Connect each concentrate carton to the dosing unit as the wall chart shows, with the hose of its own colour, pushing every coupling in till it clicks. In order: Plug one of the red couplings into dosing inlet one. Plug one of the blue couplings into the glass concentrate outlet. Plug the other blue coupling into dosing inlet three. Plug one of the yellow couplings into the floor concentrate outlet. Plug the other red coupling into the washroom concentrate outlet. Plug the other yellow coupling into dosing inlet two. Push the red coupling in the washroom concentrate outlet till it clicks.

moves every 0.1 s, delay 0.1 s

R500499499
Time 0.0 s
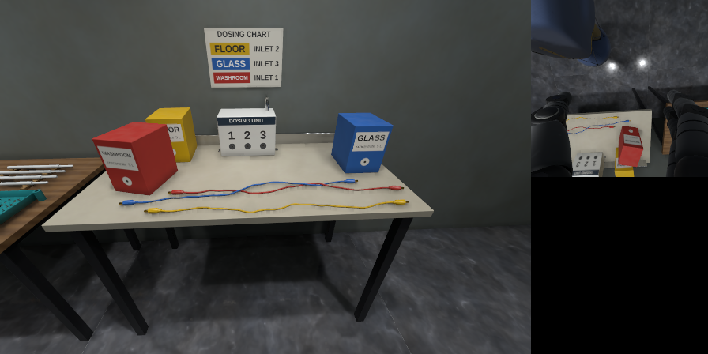C531 R404475279499600500400499506152t500408677i515590678m485590678e520428258 E504531

B501502500
B504509499
B508518498
B513526498
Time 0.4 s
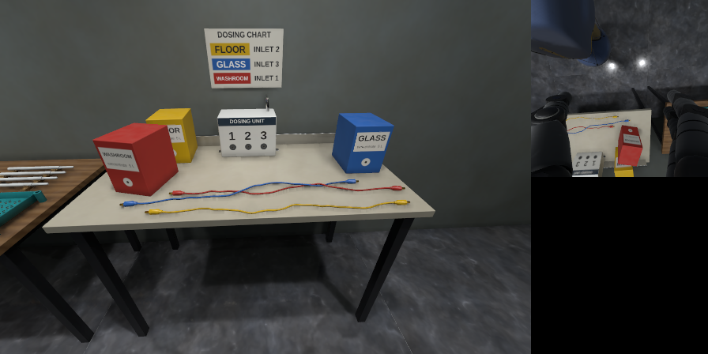C531 R404474280499600500400499506152t500408677i515590678m485590678e520428259 E504531

B517534498
B520541497
B523548496
B525553495
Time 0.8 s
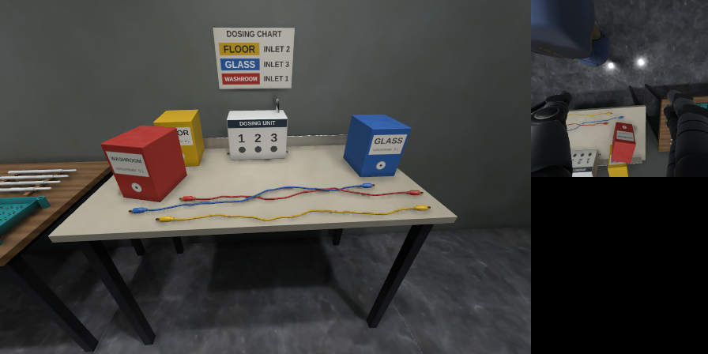C531 R404475280499600500400499506152t500408677i515590678m485590678e522428257 E504531

B527557495
R499500498 B529559495
B529561495
B529561495
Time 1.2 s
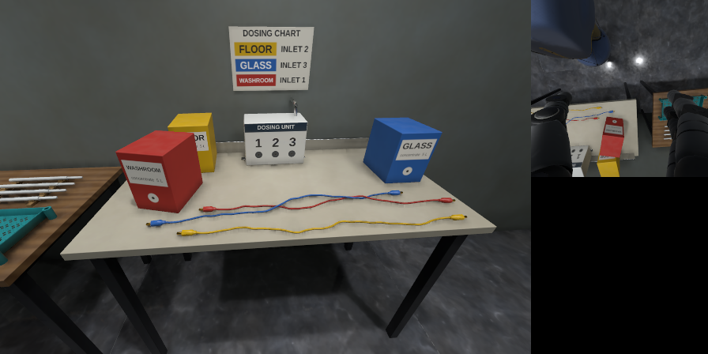C531 R404475280499600500400499506152t500408677i515590678m485590678e523428257 E504531

B529560495
B528558495
B526554496
B523548496
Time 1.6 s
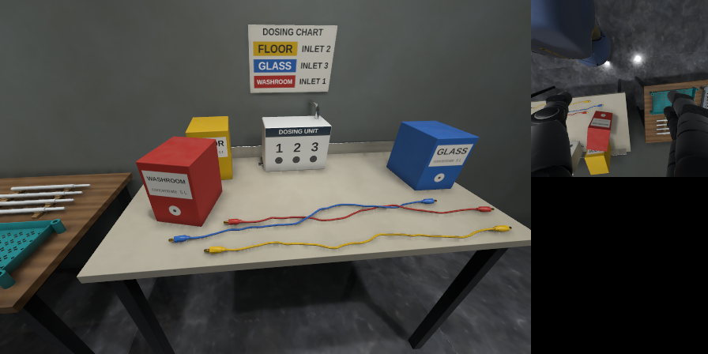C531 R404475279499600500400499506152t500408677i515590678m485590678e523428257 E504531

B520541496
B516535497
B512527498
B509518499
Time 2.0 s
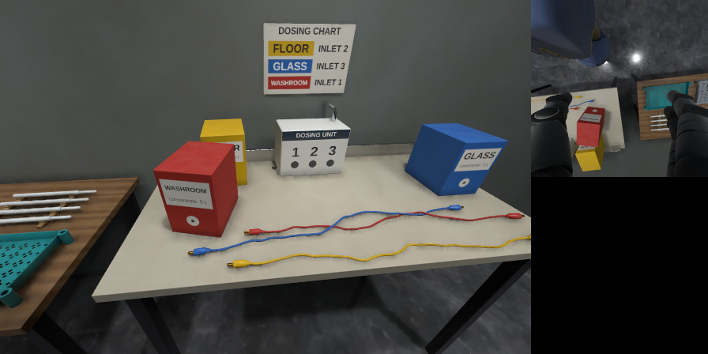C531 R404475279499600500400499506152t500408677i515590678m485590678e522427257 E504531

B505509499
hold
hold
hold
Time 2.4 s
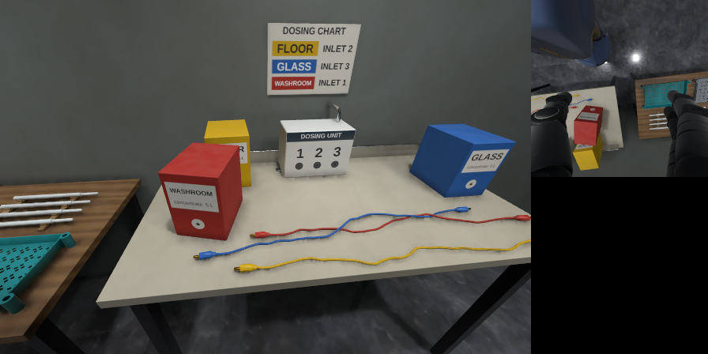C531 R404475279499600500400499506152t500408677i515590678m485590678e520427258 E504531

hold
hold
hold
hold
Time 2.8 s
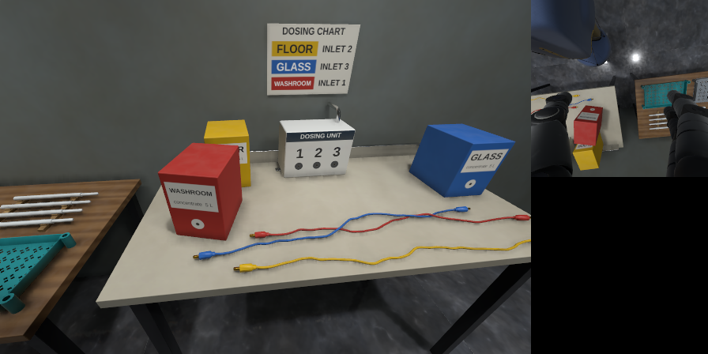C531 R404475279499600500400499506152t500408677i515590678m485590678e520428258 E504531

hold
R500496499e500497501
R500492499e500493501
R500488499e500488500
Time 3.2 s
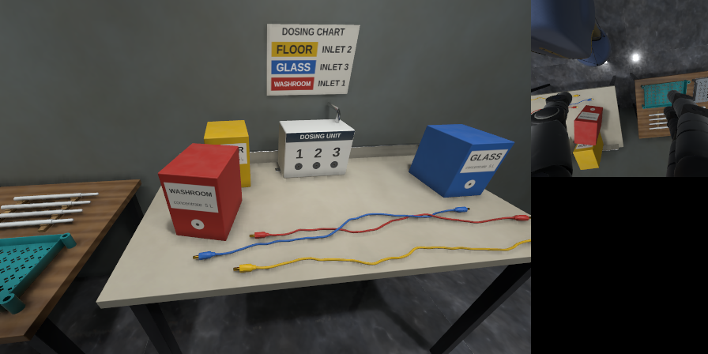C531 R404475280499600500400499506152t500408677i515590678m485590678e520428259 E504531

R500483498e500483500
R500479498e500480501
R500475498e501480504
R501473499e501481506
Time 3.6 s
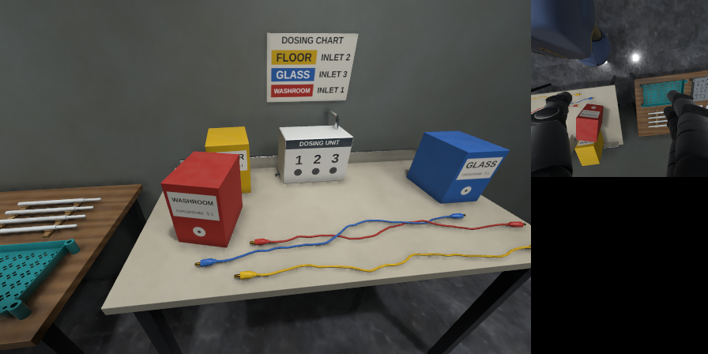C531 R404474279499600500400499506152t500408677i515590678m485590678e520428259 E504531

R501476499e501480504
R500479499e500479500
R500480498e499479499
R500479498e500479500
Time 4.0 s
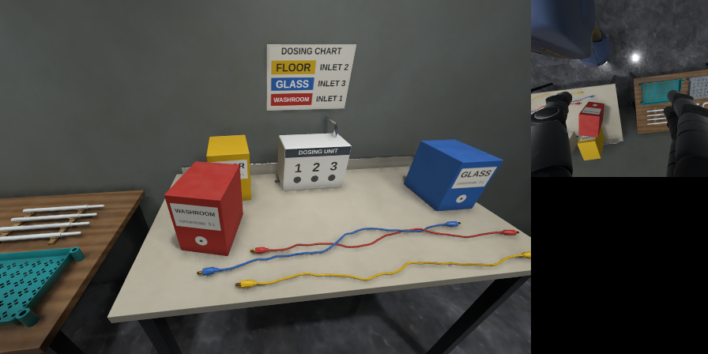C531 R404473279499600500400499506152t500408677i515590678m485590678e520428260 E504531

R500478498e500480501
R500479499e500480501
R500479499e500480501
R500479498e500480500
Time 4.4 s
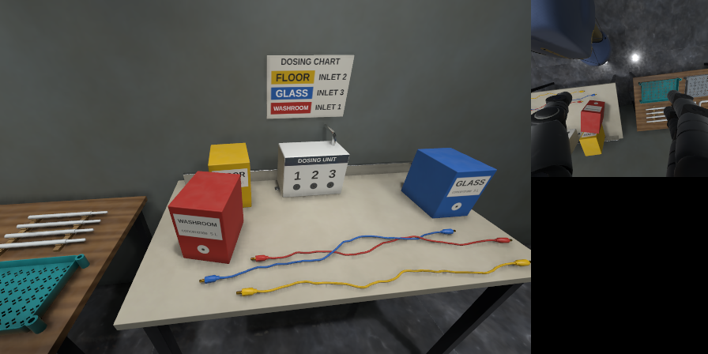C531 R404473280499600500400499506152t500408677i515590678m485590678e520428260 E504531

R500478498e500480501
R501479499e500480501
R501479499e500480501
R500480498e500480500
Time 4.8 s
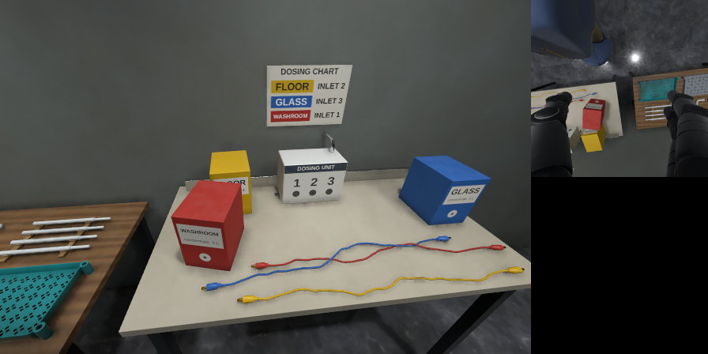C531 R404473280499600500400499506152t500408677i515590678m485590678e520428260 E504531

R500479498e500480500
R500479498e500480501
R500479499e500480501
R500480499e500480500
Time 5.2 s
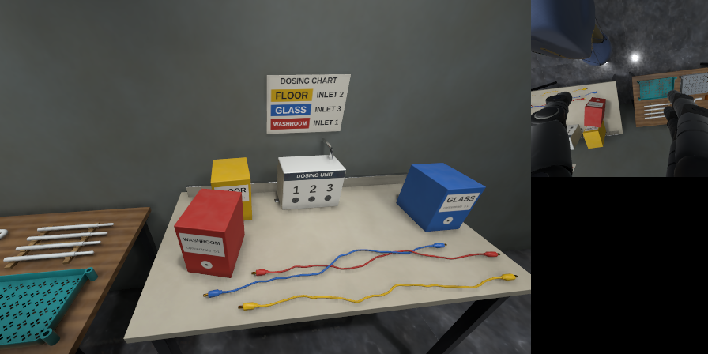C531 R404473279499600500400499506152t500408677i515590678m485590678e520428260 E504531

R500480498e500480500
R500479498e500480501
R501479498e500480501
R501479499e500480500
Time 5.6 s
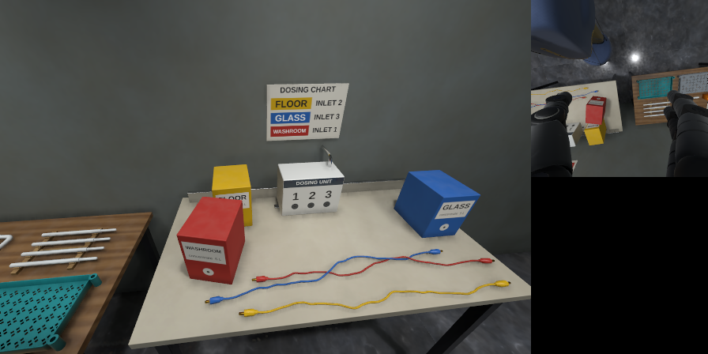C531 R404473279499600500400499506152t500408677i515590678m485590678e520429260 E504531

R500481499e500480498
R500485498e499480496
R500490498e499485496
R500495498e499493499
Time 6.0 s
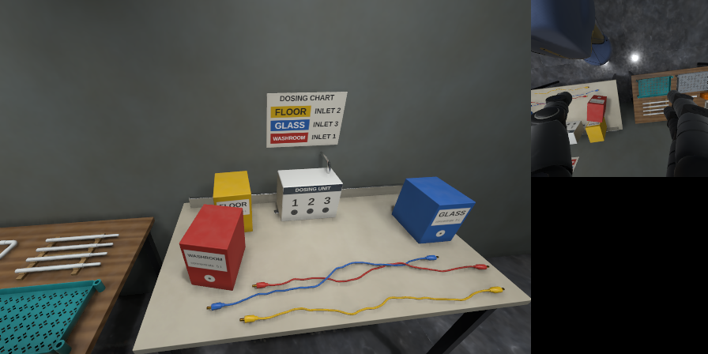C531 R404474279499600500400499506152t500408677i515590678m485590678e520429259 E504531

hold
hold
hold
hold
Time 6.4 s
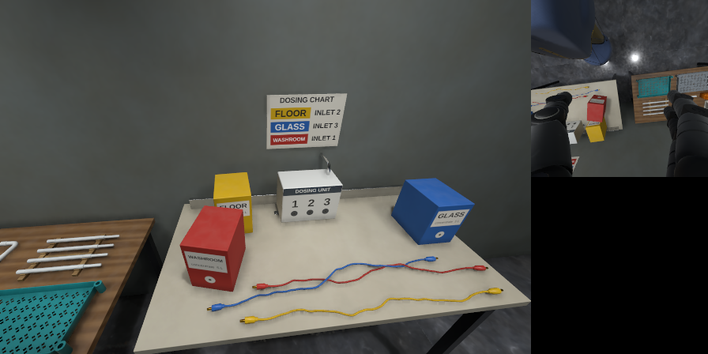C531 R404475279499600500400499506152t500408677i515590678m485590678e520428258 E504531

hold
E497511
E492534
E487558
E485566
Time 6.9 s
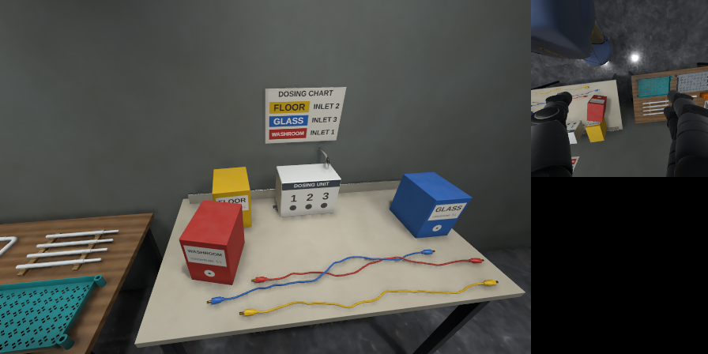C536 R403473278499600500400499505152t500408677i515590678m485590678e519426259 E503536

E488552
hold
hold
hold
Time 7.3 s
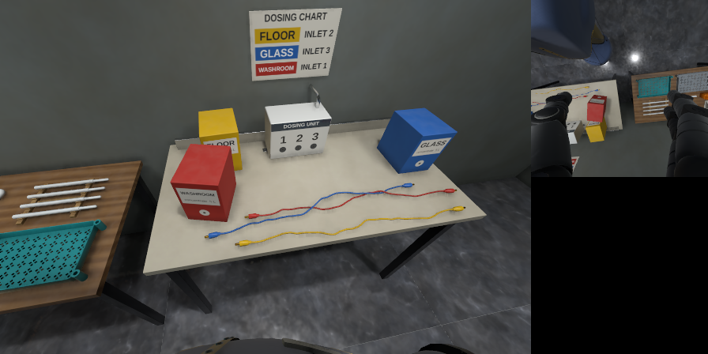C548 R401469276499600500400499501152t500408677i515590678m485590678e518422262 E501547

hold
hold
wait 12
R500499499500502500500
R500499501499504500500
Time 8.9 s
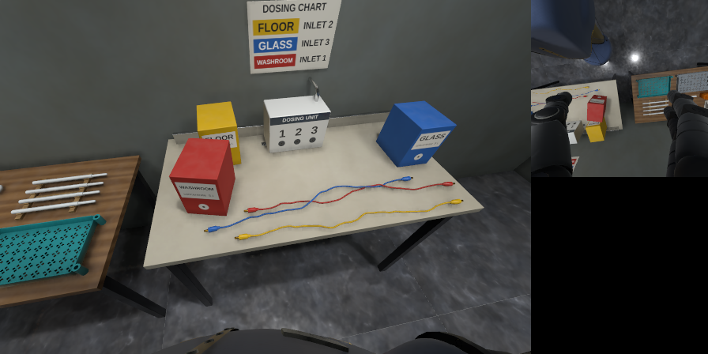C548 R401469276499600500400499500152t500408677i515590678m485590678e518422262 E500548

R499500502498506501500
R498501503498508501500
R497501504497510501500
R497501505496513501500
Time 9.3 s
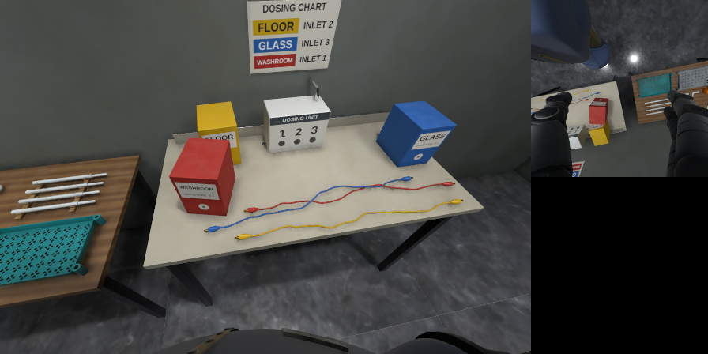C548 R400469277499600497400499509152t500408677i515590678m485590678e518422264 E500548

R496501508496515501500
R496501510496517501500
R495502510495519501500
R494503511494522501500
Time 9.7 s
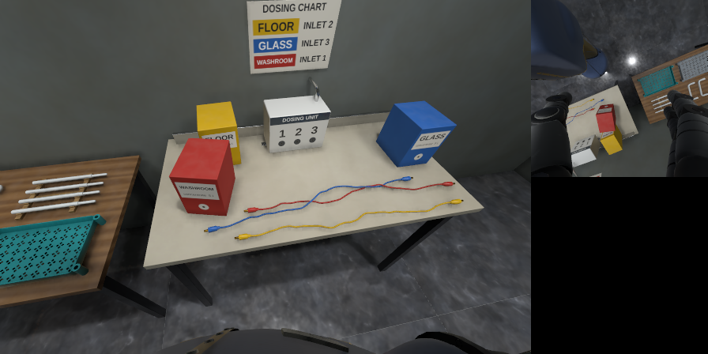C548 R398470282496599490406500535152t500408677i515590678m485590678e519423269 E500548

R493503514494524501500e502504516
R492504517493525500500
R491505519492527500500
R491505521492529500500
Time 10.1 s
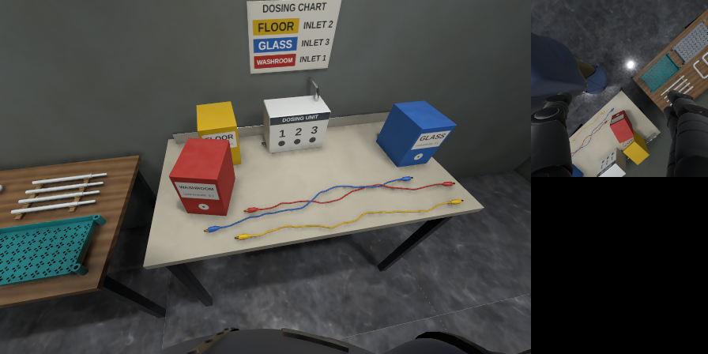C548 R395471288492598483422504563152t500408677i515590678m485590678e520424275 E500548

R492506522492531499500
R492507525491532498500
R491508528490534498500
R490510532490535498500
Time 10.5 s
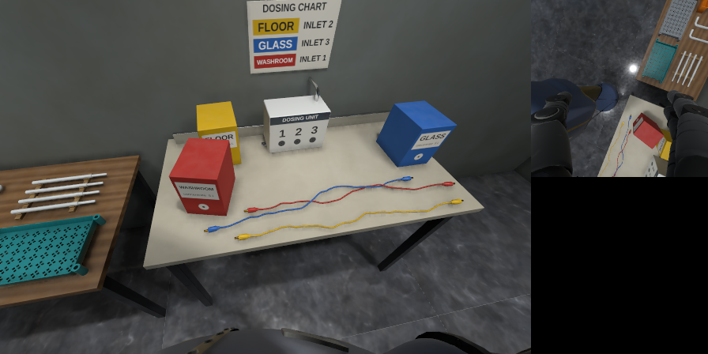C548 R390475300483595474465519592152t500408677i515590678m485590678e522427286 E500548

R491512534489536497500
R492513536489538496500
R493515538488539495500
R494517540488539495500
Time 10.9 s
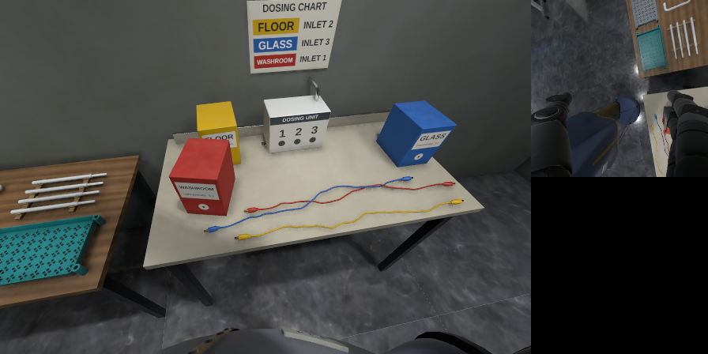C548 R385481316473591469521537591152t500408677i515590678m485590678e525432297 E500548

R495520543488539494500e504510521
R497522545487540493500e504511521
R499525546487541493500e505511522
R501528547486541493500e507512523
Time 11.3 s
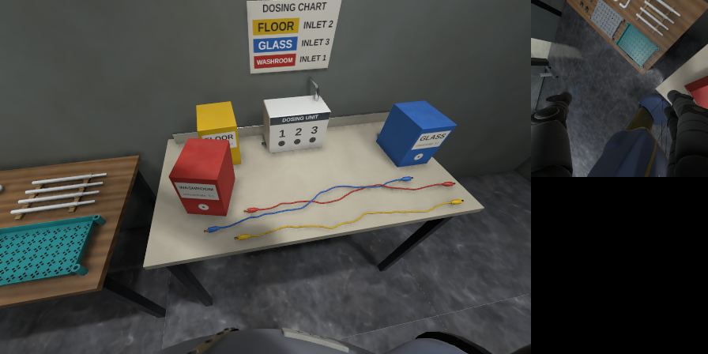C548 R383489333465588469565547559152t500408677i515590678m485590678e526435304 E500548

R504530548486541492500e506514523
R507531549487541492500
R509534549487541491500
R512536548486541491500
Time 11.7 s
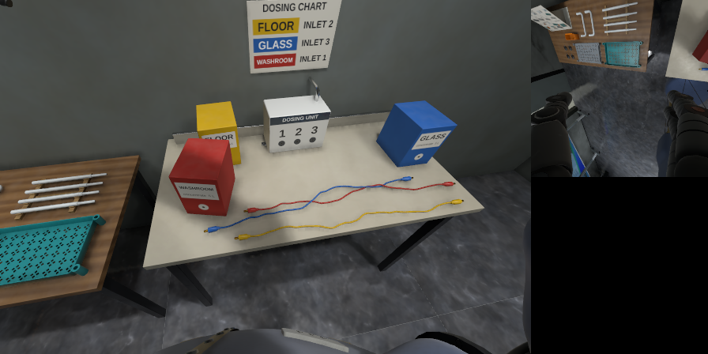C548 R385504358456586474590542490152t500408677i515590678m485590678e529443317 E500548

R515539547487541491500
R518540546488541490500
R521541544488540490500
R523542542488539490500
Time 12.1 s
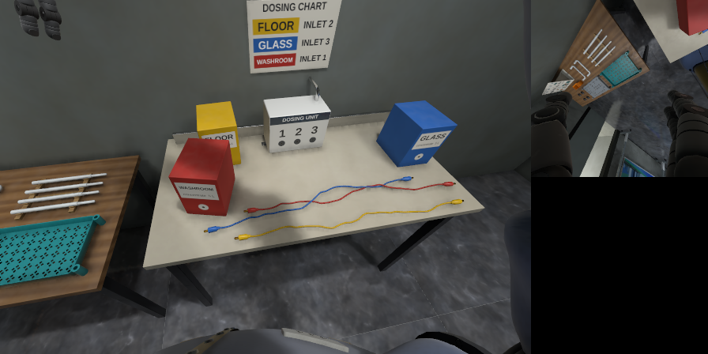C549 R391520377455587481574525437152t500408677i515590678m485590678e531449325 E500548

R525543540489538490500e502517518
R527544537490537490500e502517517
R529543532490536490500e502517517
R531543530491536490500
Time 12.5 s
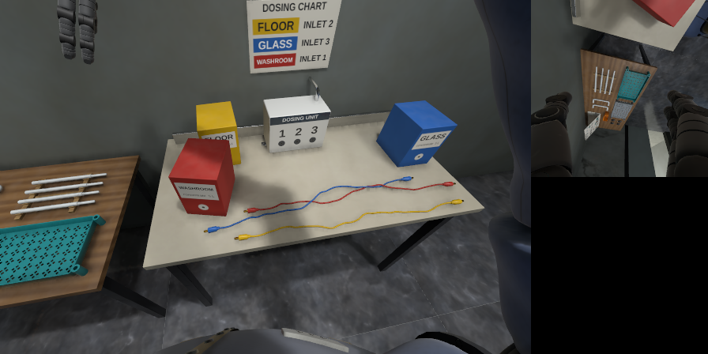C549 R402539396459590489528501404152t500408677i515590678m485590678e534457334 E500548

R532541527492534490500
R533540524493532490500
R533538521494531490500
R533536518495529491500
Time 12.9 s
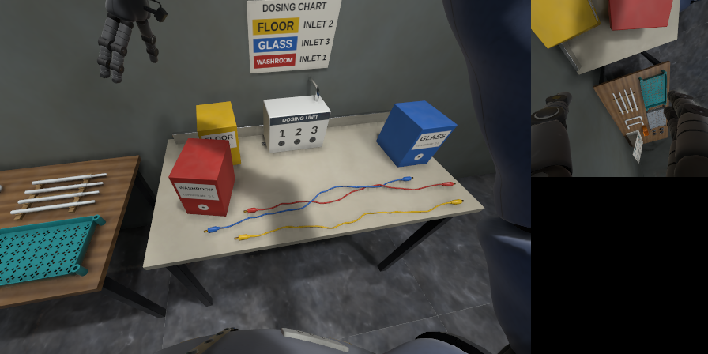C549 R416558409468595495475487404152t500408677i515590678m485590678e536465341 E500548

R532534516496528491500
R532532513496526491500
R530530510496524491500
R528527508497522491500
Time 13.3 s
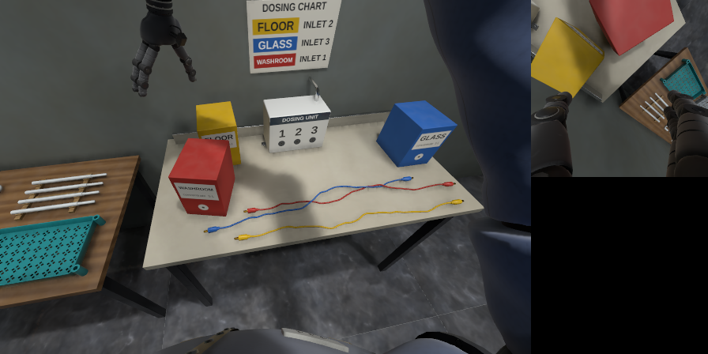C549 R433576417480598499432485428152t500408677i515590678m485590678e539473348 E500548

R526524507498520492500
R524522505499518493500
R523519504499516493500
R521516502499514494500
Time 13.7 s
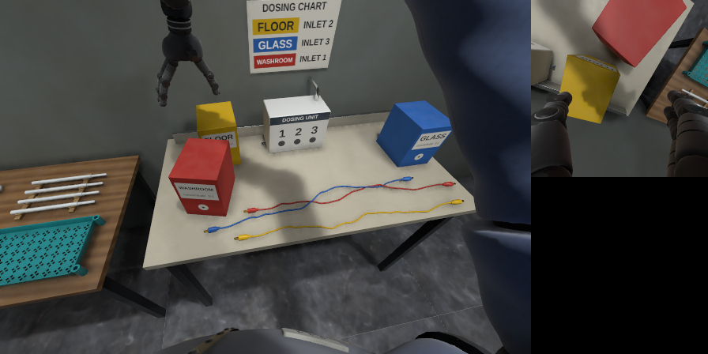C549 R443586421489599500414491450152t500408677i515590678m485590678e539477351 E500548

R518514502499513494500
R515511501500511495500
R511509500500508496500
R509506500500506497500
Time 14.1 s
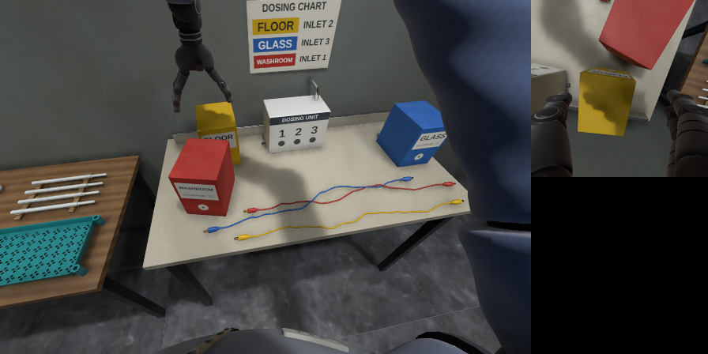C549 R452593422497600500405497468152t500408677i515590678m485590678e540480353 E500548

R505504500500504498500
R502502499500502499500
R501500498500501499500
R500499499
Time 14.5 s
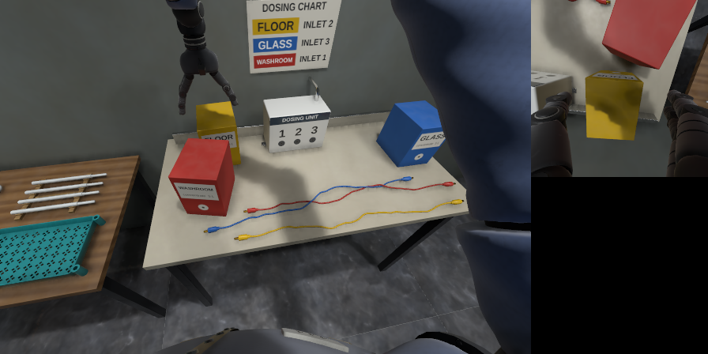C549 R455595422500600500403500475152t500408677i515590678m485590678e540481353 E500548

hold
hold
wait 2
R499498498
R498498497
